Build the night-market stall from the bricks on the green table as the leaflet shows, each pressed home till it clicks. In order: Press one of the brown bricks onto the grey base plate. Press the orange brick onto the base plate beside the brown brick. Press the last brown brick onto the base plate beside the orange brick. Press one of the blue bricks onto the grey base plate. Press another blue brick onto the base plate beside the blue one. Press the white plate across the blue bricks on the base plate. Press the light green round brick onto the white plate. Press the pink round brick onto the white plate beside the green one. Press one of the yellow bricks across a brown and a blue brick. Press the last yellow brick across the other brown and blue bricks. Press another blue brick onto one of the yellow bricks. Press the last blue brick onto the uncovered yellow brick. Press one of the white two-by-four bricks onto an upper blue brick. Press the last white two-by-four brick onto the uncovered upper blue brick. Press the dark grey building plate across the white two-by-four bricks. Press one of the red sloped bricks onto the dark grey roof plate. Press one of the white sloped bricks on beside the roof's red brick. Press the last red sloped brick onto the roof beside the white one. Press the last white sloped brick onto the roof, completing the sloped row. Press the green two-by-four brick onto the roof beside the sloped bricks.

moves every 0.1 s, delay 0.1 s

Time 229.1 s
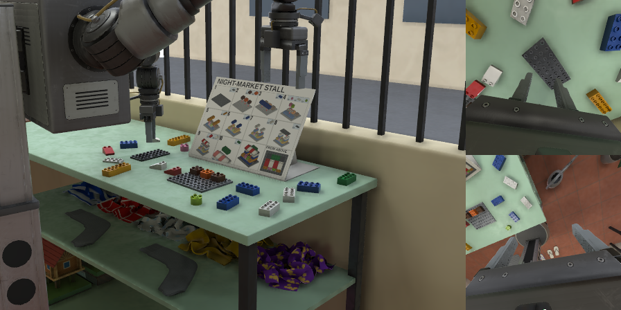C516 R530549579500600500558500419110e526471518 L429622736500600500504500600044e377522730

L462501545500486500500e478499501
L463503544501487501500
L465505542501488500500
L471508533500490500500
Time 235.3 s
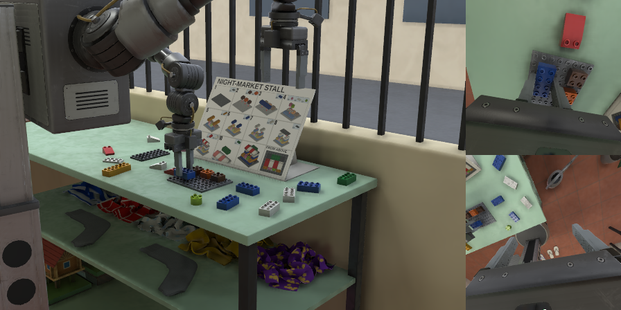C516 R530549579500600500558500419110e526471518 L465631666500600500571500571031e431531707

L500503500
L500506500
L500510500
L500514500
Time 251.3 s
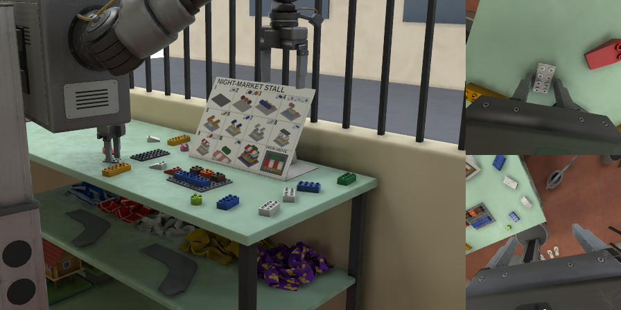C516 R530549579500600500558500419110e526470518 L400635720500600500532500595044e353528728

hold
hold
L500500500500500500460
L500500500500500500460
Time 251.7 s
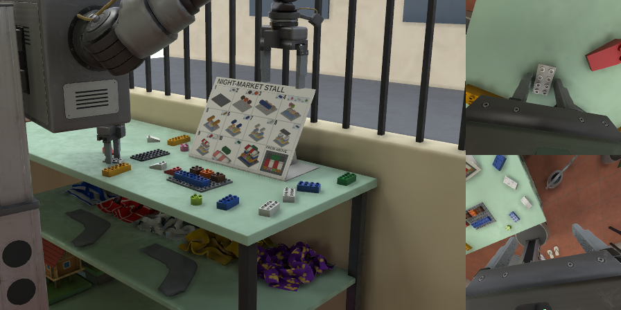C516 R530549579500600500558500419110e526470518 L400636720500600500532500595042e353528728

L500500500500500500460
hold
L501493499
L502482498
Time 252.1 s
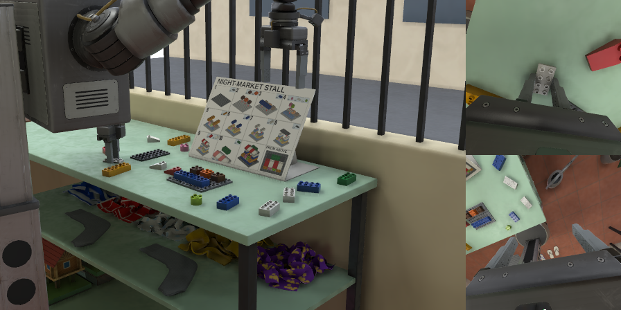C516 R530549579500600500558500419110e526470518 L400636720500600500532500595031e353528728

L510473491500502500500
L522469480500505500500
L535474471500507501500
L544484465500508501500e555492506
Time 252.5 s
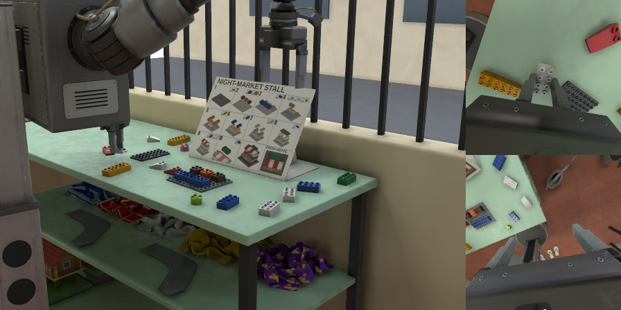C516 R530549579500600500558500419110e526470518 L407625714501600500536500593031e354525728

L549492460500509500500
L549496459500509500500
L548498459500509500500
L548498459500509500500e567500488
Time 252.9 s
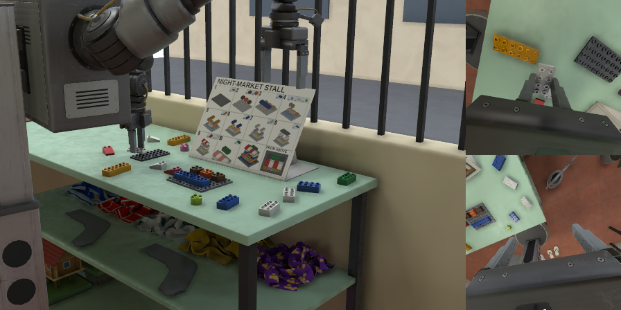C516 R530549579500600500558500419110e526470518 L430622696500600500549500587031e387524728

L549498459499509500500e566499482
L549498459500509500500
L549498458500510500500
L548499459500510499500
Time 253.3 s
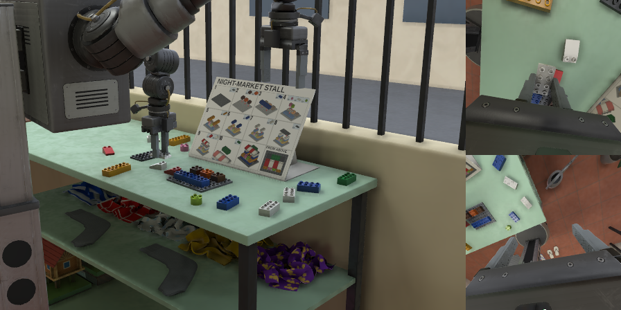C516 R530549579500600500558500419110e526470518 L450621678499600500561500579031e415524718

L547500461499509499500
L544503463500508500500e546502466
L534507471500506500500e536504470
L521512483500504499500e520509481
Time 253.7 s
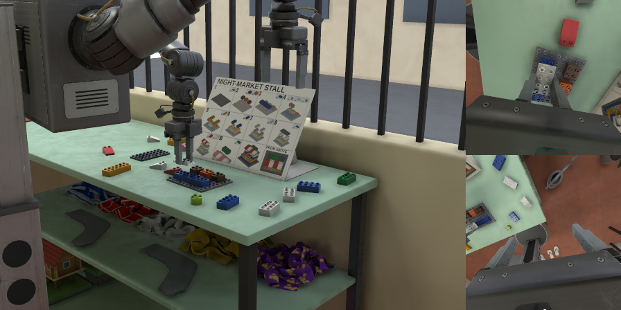C516 R530549579500600500558500419110e526470518 L467622664499600500569500572031e431525708

L510512492500502499500e509508491
Le503503497
hold
hold
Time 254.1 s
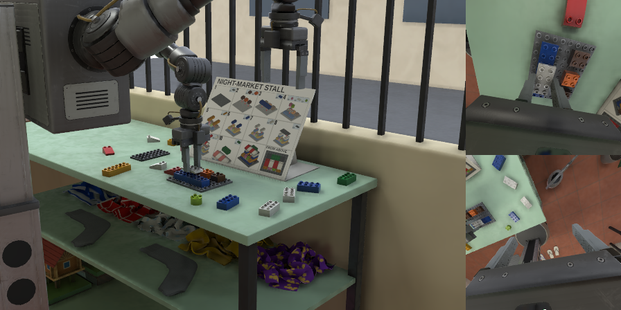C516 R530549579500600500558500419110e526471518 L471625661500600500571500570031e437528702

hold
L499505500
L498509500
L498508500
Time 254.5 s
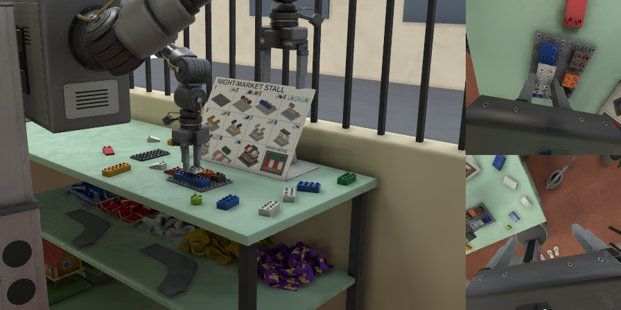C516 R530549579500600500558500419110e526470518 L471627661500600500571500570031e437528702

L499505500
L500503500
L500504500
L500508500
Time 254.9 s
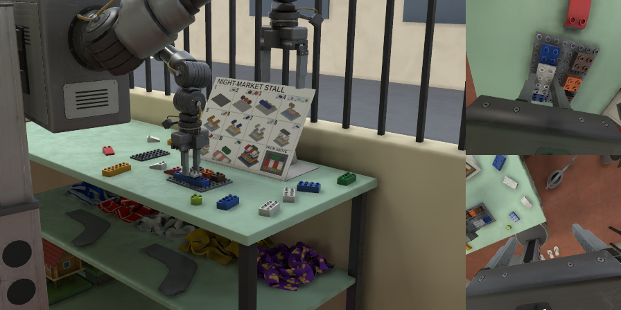C516 R530549579500600500558500419110e526470518 L470629661500600500571500570031e437531702

L500512500
L500516500
L500518500
L499517500
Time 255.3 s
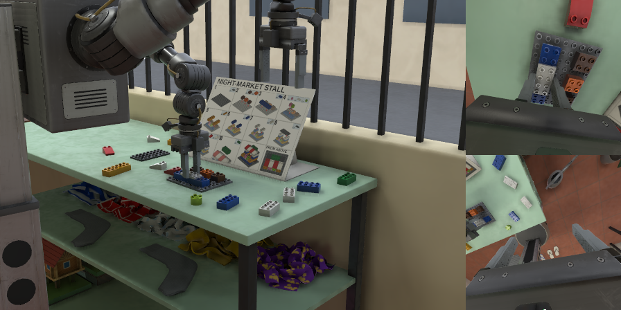C516 R529549579500600500558500419110e526470518 L470631661501600501571499570032e437532702

L499513500
L499502501
L499494501
L499492501
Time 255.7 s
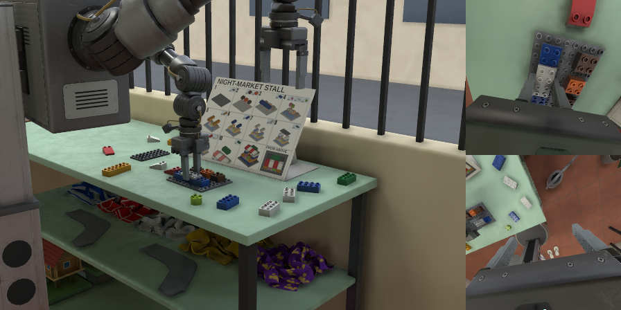C516 R530549579500600500558500419110e526471518 L470632661500600500571500570032e437533702

hold
hold
hold
hold
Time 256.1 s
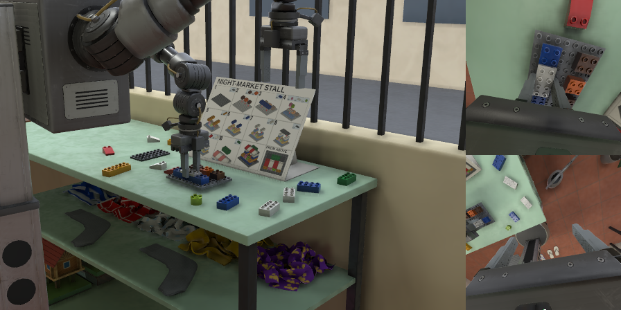C516 R530549579500600500558500419110e526470518 L470630661500600500571500570032e436532702

L500503500
L500506500
hold
hold
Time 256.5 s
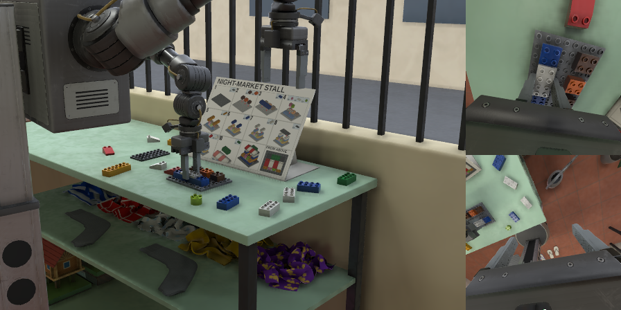C516 R530549579500600500558500419110e526470518 L470632661500600500571500570032e436533702

hold
L500500500500500500513
hold
hold
hold
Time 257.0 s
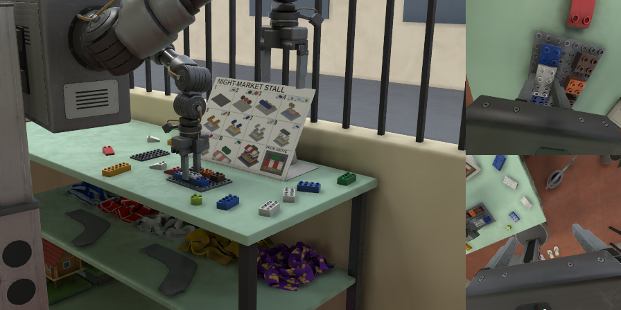C516 R530549579500600500558500419110e526470518 L470632661500600500571500570045e436533702

hold
hold
L500493500
L500481500
L496470507500499500500
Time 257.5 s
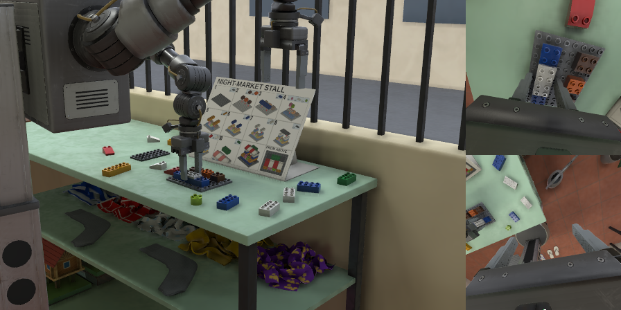C516 R530549579500600500558500419110e526470518 L470631661500600500571500570045e436532702

L490462520500498500500e484469518
L483462534500496500500e472466526
L477470546500495500500
L474478553500494500500
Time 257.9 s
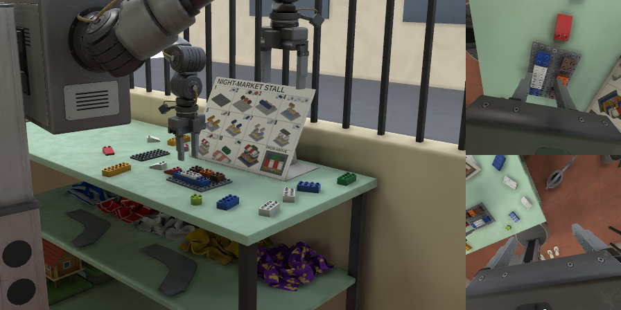C516 R530549579500600500558500419110e526470518 L466615671501600500568499573045e425518712

L473484557499494501500
L477486558500494501500
L480487559500493500500e455488519
L485487560500493500500e463488513
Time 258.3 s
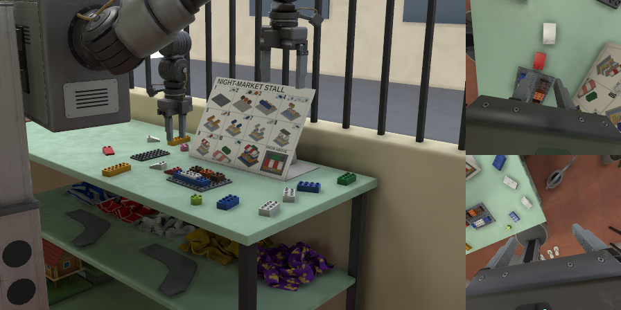C516 R530549579500600500558500419110e527470518 L456609692500600500562500578045e409515721

L490487561500493500500
L496487561501493500500
L502487562501493500500
L506491562501493501500
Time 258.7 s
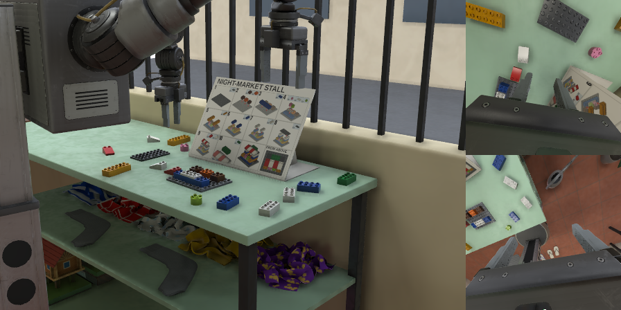C516 R530549579500600500558500419110e526471518 L452603718500600499554500584045e396511726

L509497559501494500500
L509509554501495500500
L508523547500495500500
L506538535501496500500
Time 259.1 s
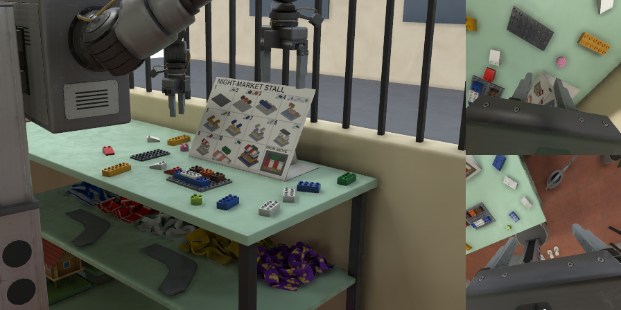C516 R530549579500600500558500419110e526471518 L454602743500600500546500589045e400512725

L505550524e526533491
L503549512501499500500
L502539504
L501526500
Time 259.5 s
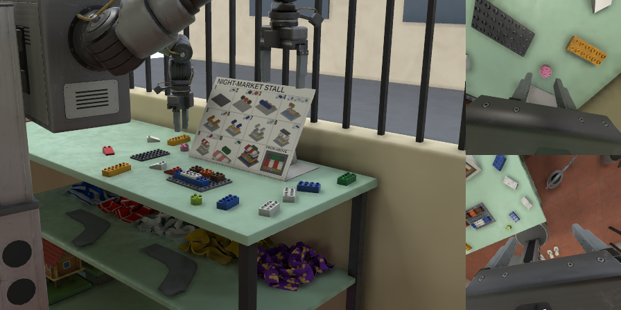C516 R530549579500600500558500419110e526470518 L456620755500600499542501591045e411524721

L501512499
hold
hold
hold
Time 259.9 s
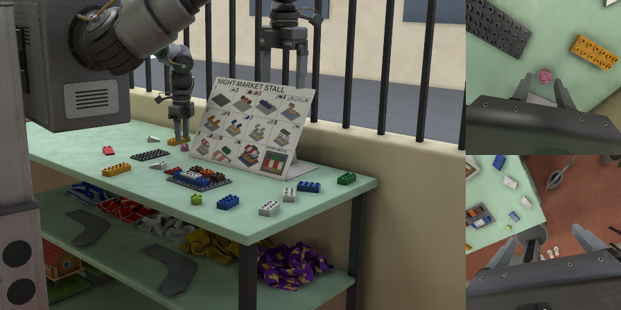C516 R530549579500600500558500419110e526470518 L456626755500600500542500591045e413529719

hold
L500488499
L499474497
L499459489
L498452479
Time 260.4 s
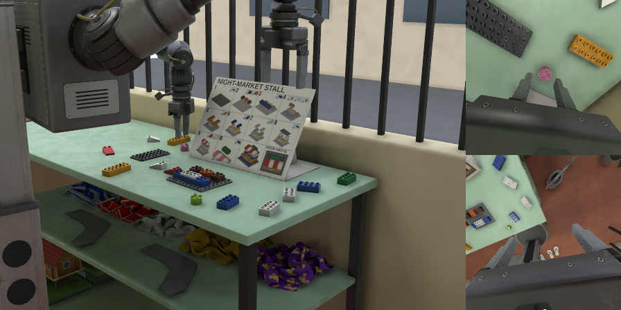C516 R530549579500600500558500419110e526470518 L456621754500600500542500591045e411525721

L498456465
L497467453e477474507
L496481444e484483504
L496493438
